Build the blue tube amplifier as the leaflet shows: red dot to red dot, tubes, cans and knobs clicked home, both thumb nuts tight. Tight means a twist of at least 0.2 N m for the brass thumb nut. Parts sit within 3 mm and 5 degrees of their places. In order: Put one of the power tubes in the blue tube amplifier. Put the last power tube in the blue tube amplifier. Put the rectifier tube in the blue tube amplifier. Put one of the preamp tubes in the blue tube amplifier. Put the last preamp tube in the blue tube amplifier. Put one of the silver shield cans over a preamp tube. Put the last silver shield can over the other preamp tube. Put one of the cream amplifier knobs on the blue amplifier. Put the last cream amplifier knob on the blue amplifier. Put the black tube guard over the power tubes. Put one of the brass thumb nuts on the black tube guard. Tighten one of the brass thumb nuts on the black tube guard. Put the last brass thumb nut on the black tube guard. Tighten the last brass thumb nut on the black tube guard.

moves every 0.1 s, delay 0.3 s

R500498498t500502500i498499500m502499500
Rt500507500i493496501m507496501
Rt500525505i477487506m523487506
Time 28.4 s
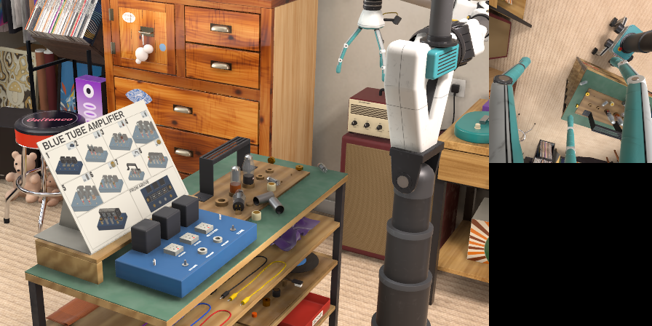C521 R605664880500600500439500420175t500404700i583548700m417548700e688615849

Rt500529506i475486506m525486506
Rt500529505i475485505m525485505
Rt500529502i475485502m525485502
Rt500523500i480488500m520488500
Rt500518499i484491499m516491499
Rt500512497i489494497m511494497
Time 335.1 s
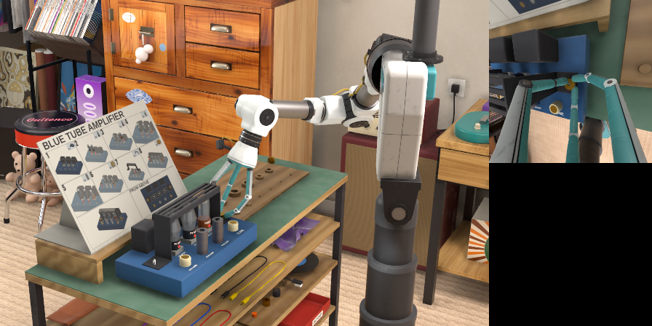C521 R487726740463590478582543538014t500488698i513501699m495514697e585672807

Rt501515495i476498491m505473494
Rt501516494i475497490m506471493
R500499496t500509497i486498495m505485497
R499499496500499501500t500501500i499500500m501499500
R499499495t500499500i501501500m499501500
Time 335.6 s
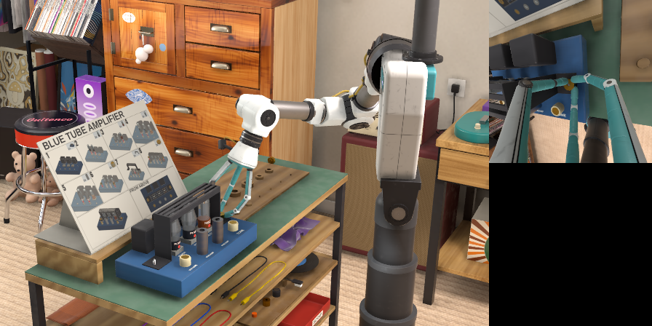C521 R487727741463591480584542534013t500488697i512501698m495513697e586673806

R499499496500498501500t500498500i501501500m498500500
R499499497501498500500t500497500i501501499m497500500
Rt500496500m496500500
R500499497501498500500t500491501i505506500m489500502
Rt500489502i505508501m486500503
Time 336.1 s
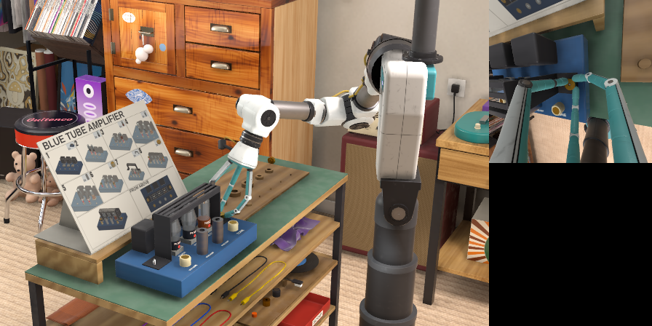C521 R487726740462590480584543535017t500487697i515502699m496516696e586673806

R500499499501488501500t500493502m484500504
R498500501502467502500t500498501i501504501m485498504
R497500503503447502500m487496503
R495500504502434502500m488497502e479487506
R493500503501429502500m491499502e468495497
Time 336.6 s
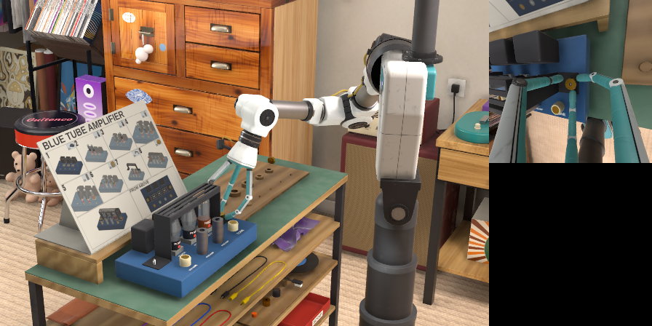C521 R487726740465591477578542546033t500476699i520510699m482514698e584672807

R492500501500426504500i502499501m496502502e459500490
R493500499499434505500i503500501m499501501
R496499499499454504500i503501501m500502501
Rm504505500
Ri503502501m506502499
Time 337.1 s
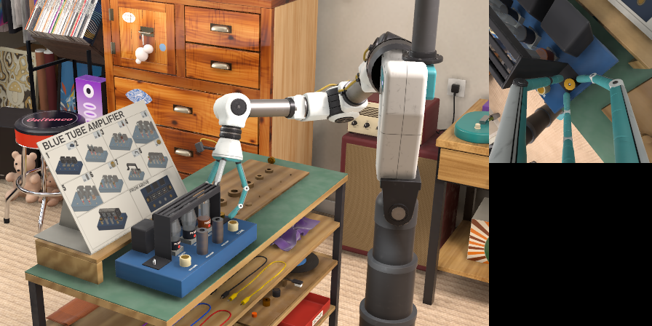C521 R486726740494591459509542590037t500476699i519510699m471507701e572669806

Ri503502501m507502498
Ri502502501m506501499
Ri502502501
R501500499t500504500i497499500m504499500
Rt500509500i495498500m508496500
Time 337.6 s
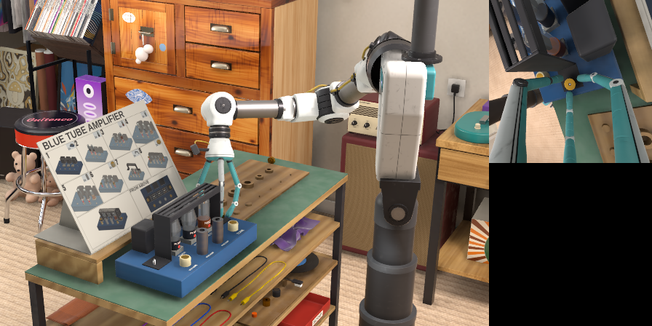C521 R486726740501590457489542590035t500476699i521511699m478511699e568669805

R502501500t500509500m504497500
Rt500504500i495498500m499500500
R501500500500501500500t500499500i496498500m499501500
Rt500504499i496498499m505497499
R501500499500502500500t500509497i492496497m511494497
